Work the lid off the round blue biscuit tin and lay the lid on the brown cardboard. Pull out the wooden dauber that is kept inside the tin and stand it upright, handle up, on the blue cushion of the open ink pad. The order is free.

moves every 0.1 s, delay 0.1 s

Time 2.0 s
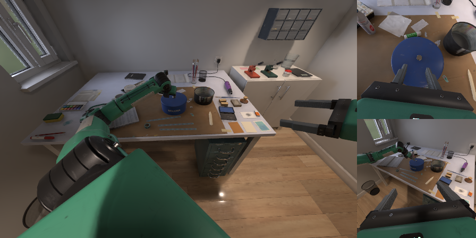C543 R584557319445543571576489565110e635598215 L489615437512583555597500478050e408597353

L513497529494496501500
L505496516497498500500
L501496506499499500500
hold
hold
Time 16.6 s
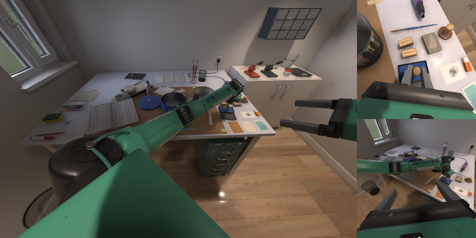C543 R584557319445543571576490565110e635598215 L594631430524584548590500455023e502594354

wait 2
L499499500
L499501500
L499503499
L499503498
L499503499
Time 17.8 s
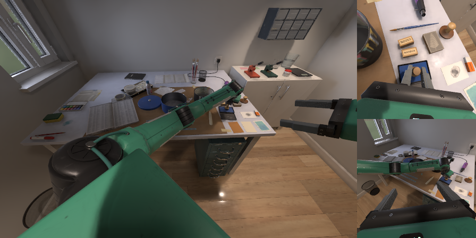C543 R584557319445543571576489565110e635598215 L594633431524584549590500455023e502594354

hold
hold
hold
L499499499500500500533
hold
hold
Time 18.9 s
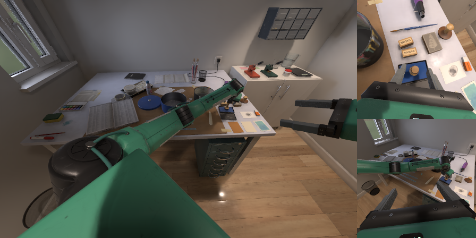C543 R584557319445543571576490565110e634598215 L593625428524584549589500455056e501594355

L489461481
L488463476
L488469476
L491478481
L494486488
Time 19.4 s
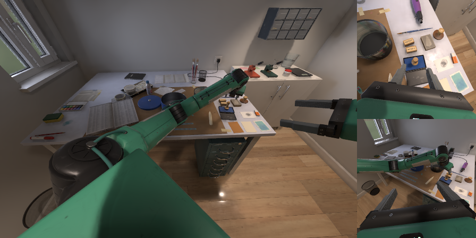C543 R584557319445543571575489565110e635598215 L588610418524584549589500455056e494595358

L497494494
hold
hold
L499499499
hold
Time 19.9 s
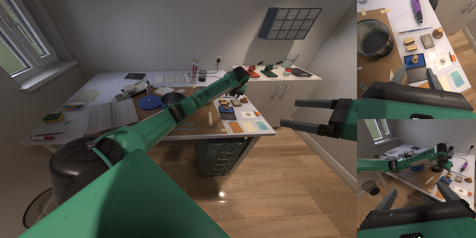C543 R584557319445543571576490565110e635598215 L587608417524584548590500455056e493595358

hold
hold
hold
hold
hold
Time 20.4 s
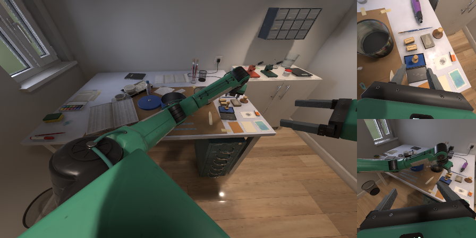C543 R584557319445543571576490565110e635598215 L587608417524584548590500455056e493595358

done
